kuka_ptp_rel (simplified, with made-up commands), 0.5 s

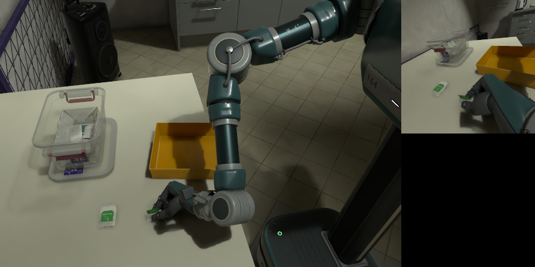R joints 77 -1 -122 76 -139 96 18, 601 22 766, 72 4 -69, 6 -100 0, 0, tips 16 38 126, 16 55 127, 6 44 70, -10 40 62, -21 39 56. Torso joints 656. Camera 574 444 1432, -14 -71 -69, -98 20 0

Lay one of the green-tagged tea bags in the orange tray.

PTP_REL {A1 5.76, A2 4.07, A3 2.43, A4 9.06, A5 2.78, A6 4.67, A7 0.46}
SET_thumb({thumb_x -0.4, thumb_y -5.6, thumb_z 1.9})
SET_index({index_x -0.2, index_y 5.9, index_z 1.7})
SET_middle({middle_x 0.0, middle_y 0.1, middle_z -2.8})
SET_ring({ring_x 0.2, ring_y 2.1, ring_z -1.1})
SET_little({little_x -0.6, little_y 1.1, little_z -1.5})
